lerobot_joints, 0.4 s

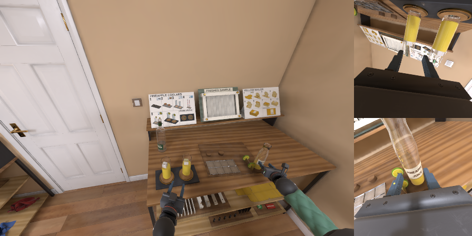R joints -35 36 28 115 1 -27 50, 525 -734 113, 86 -39 -33, -43 -90 -7, 54. L joints -20 4 -36 128 -17 -28 7, 500 -112 151, 87 -48 -14, 48 88 0, 50. Torso joints 859. Base. Camera 140 -27 803, 84 -19 -51, -22 -97 0
{"right_j1.pos": -35.4, "right_j2.pos": 36.3, "right_j3.pos": 27.8, "right_j4.pos": 114.8, "right_j5.pos": 1.5, "right_j6.pos": -27.4, "right_j7.pos": 49.6, "right_grip.pos": 49, "left_j1.pos": -19.9, "left_j2.pos": 3.7, "left_j3.pos": -36.3, "left_j4.pos": 127.8, "left_j5.pos": -16.8, "left_j6.pos": -27.5, "left_j7.pos": 7.1, "left_grip.pos": 46, "t1.pos": 859.4, "forward.pos": 0.0, "left.pos": 0.0, "turn_left.pos": 0.0}

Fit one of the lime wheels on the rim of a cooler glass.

{"right_j1.pos": -25.5, "right_j2.pos": 30.1, "right_j3.pos": 25.9, "right_j4.pos": 117.8, "right_j5.pos": -3.8, "right_j6.pos": -49.9, "right_j7.pos": 53.0, "right_grip.pos": 26, "left_j1.pos": -19.9, "left_j2.pos": 3.7, "left_j3.pos": -36.3, "left_j4.pos": 128.0, "left_j5.pos": -16.9, "left_j6.pos": -27.5, "left_j7.pos": 7.0, "left_grip.pos": 46, "t1.pos": 858.5, "forward.pos": -0.1, "left.pos": 0.0, "turn_left.pos": 0.0}
